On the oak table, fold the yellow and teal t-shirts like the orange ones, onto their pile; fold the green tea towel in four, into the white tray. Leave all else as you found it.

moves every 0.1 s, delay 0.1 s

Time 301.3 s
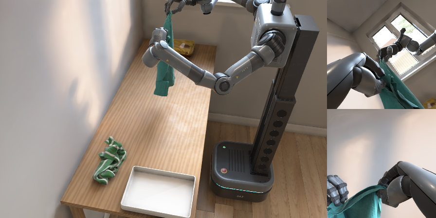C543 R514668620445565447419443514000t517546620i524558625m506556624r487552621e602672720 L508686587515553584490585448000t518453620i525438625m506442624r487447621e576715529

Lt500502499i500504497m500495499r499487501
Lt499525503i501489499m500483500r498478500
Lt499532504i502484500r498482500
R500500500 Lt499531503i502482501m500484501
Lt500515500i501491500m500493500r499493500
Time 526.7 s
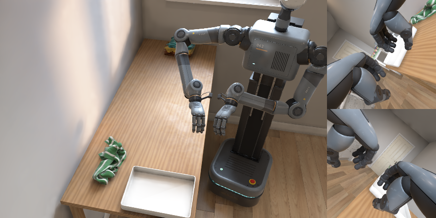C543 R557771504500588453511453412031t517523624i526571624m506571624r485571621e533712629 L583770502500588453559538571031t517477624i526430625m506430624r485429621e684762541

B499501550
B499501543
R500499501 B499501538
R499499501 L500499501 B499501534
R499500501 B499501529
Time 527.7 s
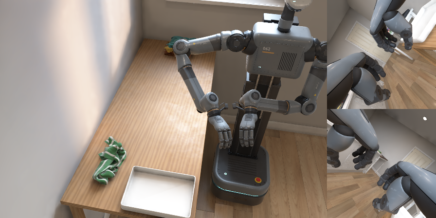C543 R581770484510588454529453417031t517523624i526571624m506571624r485571621e531712601 L607770488510588454542538582031t517477624i526430625m506430624r485429621e697762548

R500500501500500500500 L500500501 B512501499
B522501498
B532501493
B541500489
B549500487
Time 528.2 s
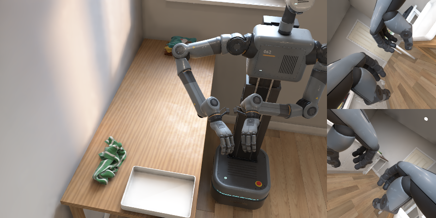C543 R581770469511588454530453417031t517523624i526571624m506571624r485571621e529712585 L607770474511588454541538583031t517477624i526430625m506430624r485429621e696762535

B555499488
R500500499 B560499489
B565499490
B567498491
B569498492
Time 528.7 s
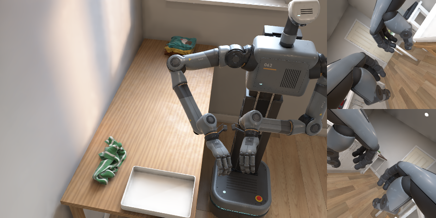C543 R572770438510588454529453417031t517523624i526571624m506571624r485571621e522712554 L598770442511588454542538582031t517477624i526430625m506430624r485429621e688762502

B568498494
B567498496
B564498496
B559498498
B554498500
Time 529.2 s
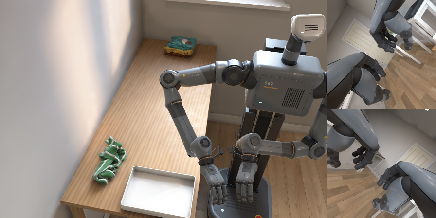C543 R562771404509588454528453416031t517523624i526571624m506571624r485571621e514712522 L588771408510588454543538582031t517477624i526430625m506430624r485429621e679762467

B547498501
B539498502
B530498503
B521498504
B511498504
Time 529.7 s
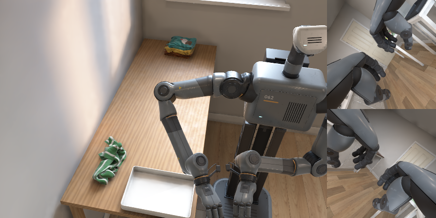C543 R557771386509588454527453416031t517523624i526571624m506571624r485571621e510711505 L583771390510588454544537582031t517477624i526430625m506430624r485429621e675762450

B503498502
B500498495
B501498485
B503498475
R498501499 L498501499 B504498467
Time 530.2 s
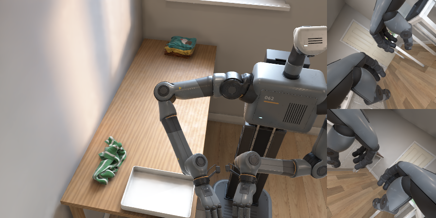C543 R555770386508588454526453416031t517523624i526571624m506571624r485571621e509711503 L581770390509588454545538581031t517477624i526430625m506430624r485429621e674762447

B504498463
R499500501 B505498458
B506498452
L500499501 B507498446
B507498442
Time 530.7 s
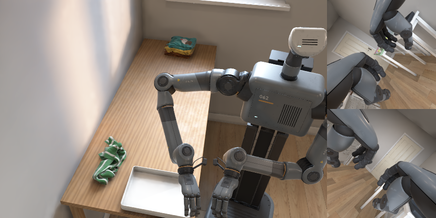C543 R535770399500588453512453412031t517523624i526571624m506571624r485571621e510712521 L562770398501588453558538572031t517477624i526430625m506430624r485429621e663762439

L499500500500501500500 B507498438
B508498432
B509498427
R500500501 L500500501 B509498423
R499500501 B509498422
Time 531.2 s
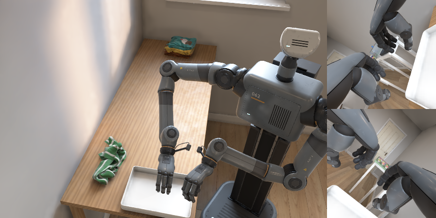C543 R509770425488588454489453412031t517523624i526571624m506571624r485571621e516712548 L534770417488588454575538554031t517477624i526430625m506430624r485429621e645762431

B509497421
B510497419
B510497419
B509497420
B509497420
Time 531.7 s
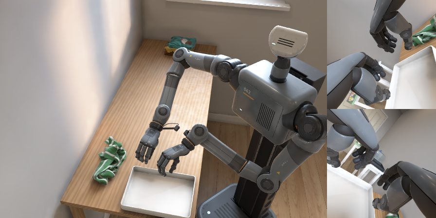C543 R488771464475588460462453420031t517523624i526571624m506571624r485571621e533712579 L510770448475588460588538529031t517477624i526430625m506430624r485429621e619762428

B509497418
B509497421
B509497424
B508497429
B507497432
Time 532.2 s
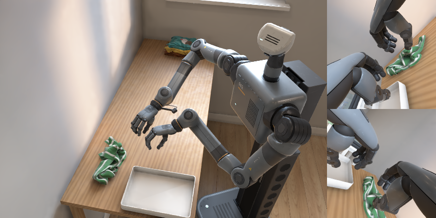C543 R480771509463588470438453437031t517523624i526571624m506571624r485571621e563712606 L496770488463588470593538499031t517477624i526430625m506430624r485429621e590762434

B506497436
B506497440
B505497446
R500500499 L500500499 B504497451
B503497457
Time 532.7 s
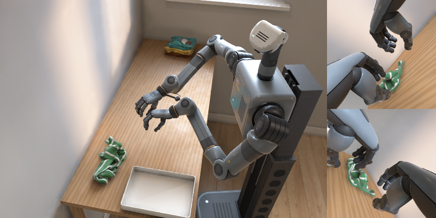C543 R483771538458588478427453450031t517523624i526571624m506571624r485571621e581712615 L493770513458588478590538480031t517477624i526430625m506430624r485429621e576762441

B502497462
B502497469
B501497476
R500500499 L500500499 B500497484
R499500498 L499500498500499500500 B500497491
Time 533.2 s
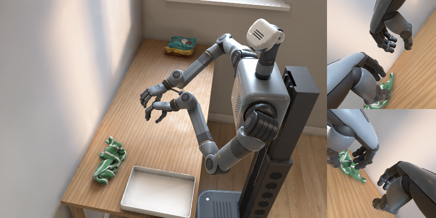C543 R487771553456588483422453459031t517523624i526571624m506571624r485571621e595712619 L495770528456588483587538470031t517477624i526430625m506430624r485429621e568762447

hold
hold
R499500499 L499500498 B500500500
R496500495502503497500 L493500486502504501500e494500478
R492501492503506495500 L485500472504508502500e494500459
